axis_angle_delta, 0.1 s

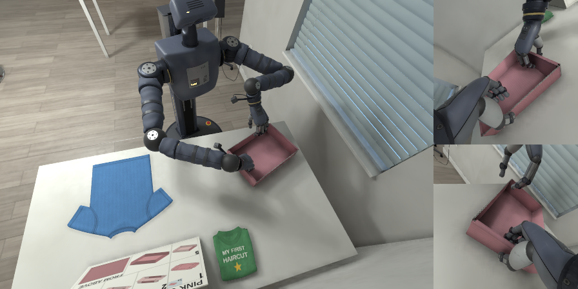R 591 -45 806, 0 0 -100, -8 100 0, 18, tips 15 33 123, 22 65 125, 5 66 125, -12 66 121, -28 65 109. L 482 106 881, 2 0 -100, -100 9 -2, 36, tips 15 -22 124, 21 -73 125, 4 -73 125, -13 -73 121, -27 -74 109. Base. Camera 856 -403 1677, -42 32 -85, 54 84 5

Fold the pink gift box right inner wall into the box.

right position: 0.0 -0.1 0.0; rotation: -0.92 -0.36 0.16 0.3; gripper: 0.2; thumb: 0.3 3.2 -1.5; index: -0.1 -2.0 -0.7; middle: 0.0 -0.9 -0.3; ring: 0.0 -0.3 -0.1; little: 0.0 0.0 0.0
left position: 0.0 0.0 0.0; gripper: 3.6; thumb: 0.0 0.0 0.0; index: 0.0 -0.1 0.0; middle: 0.0 0.1 0.0; ring: 0.0 0.0 0.0; little: 0.0 0.0 0.0
base: 0.0 0.0 0.0
